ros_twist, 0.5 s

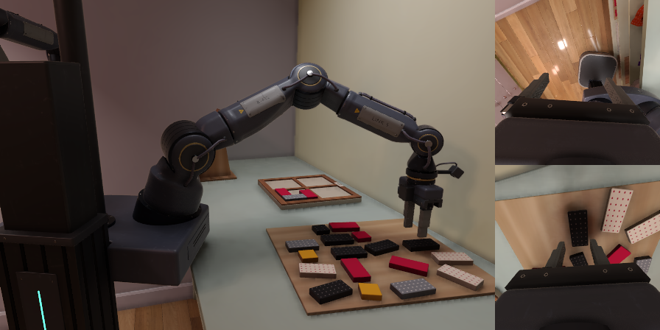R 146 -761 63, 0 0 -100, -96 -27 0, 48. L 341 285 314, 0 0 -100, 0 -100 0, 110. Base. Camera -722 -454 436, 96 13 -25, 14 -99 -1

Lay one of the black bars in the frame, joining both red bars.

right_twist: {linear: {x: -0.009, y: -0.009, z: -0.015}, angular: {x: 0.00, y: 0.00, z: -0.01}}
right_gripper: {position: 0.048}
left_twist: {linear: {x: 0.000, y: 0.000, z: 0.000}, angular: {x: 0.00, y: 0.00, z: 0.00}}
left_gripper: {position: 0.110}
cmd_vel: {linear: {x: 0.000, y: 0.000}, angular: {z: 0.000}}
